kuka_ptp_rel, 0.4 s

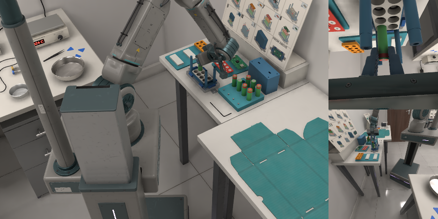R joints 37 42 -22 114 81 62 31, 465 -291 886, 62 37 -69, -51 86 0, 17. Torso joints 524. Base. Camera -835 -232 1899, 71 6 -70, 2 -100 -6

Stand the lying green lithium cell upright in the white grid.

PTP_REL {A1 0.23, A2 0.98, A3 0.37, A4 -0.09, A5 0.75, A6 -0.23, A7 -0.98}
GRIP(0.0)
